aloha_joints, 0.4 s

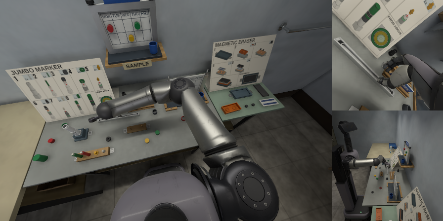R joints 92 -3 74 87 -126 -77 100, 477 176 865, 0 0 -100, 100 -1 0, 25, tips 13 21 104, 20 58 105, 6 58 105, -8 34 55. Torso joints 750. Base. Head -12 59. Camera 118 -14 1407, 50 -11 -86, -20 -98 0
[1.599, -0.056, 1.285, 1.516, -2.193, -1.346, 1.751, 0.31, 0.013, 0.021, 0.104, 0.020, 0.058, 0.105, 0.006, 0.058, 0.105, -0.008, 0.034, 0.055, 0.750, 0.000, 0.000, 0.000, -0.206, 1.028]

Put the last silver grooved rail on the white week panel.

[1.584, -0.075, 1.273, 1.490, -2.201, -1.335, 1.754, 0.31, 0.013, 0.020, 0.104, 0.020, 0.058, 0.105, 0.006, 0.058, 0.105, -0.008, 0.034, 0.055, 0.750, 0.000, 0.000, 0.000, -0.205, 1.028]
